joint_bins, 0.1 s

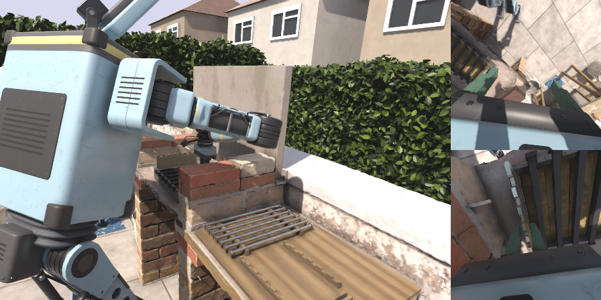R joints 88 49 -84 119 73 -87 104, 404 -206 114, 0 0 -100, 57 82 0, 19. L joints 129 67 -78 124 115 -110 63, 342 308 400, 0 0 -100, 0 100 0, 110. Torso joints 464. Base. Camera -538 -707 506, 89 39 -26, 41 -91 5

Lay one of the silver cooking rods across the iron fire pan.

135 131 134 131 138 120 127 41 128 128 128 128 128 128 128 255 128 128 128 128
